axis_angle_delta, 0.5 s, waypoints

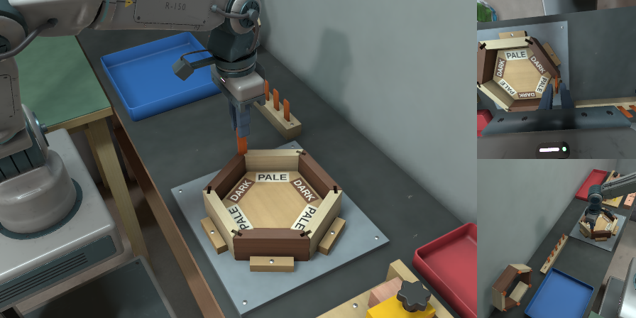R 426 -160 124, 0 0 -100, 7 100 0, 14. Camera 117 -742 654, 34 65 -68, 86 -51 -7

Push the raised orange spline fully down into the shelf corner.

position: -0.1 -0.9 1.5; rotation: 0.09 -0.85 -0.52 0.1
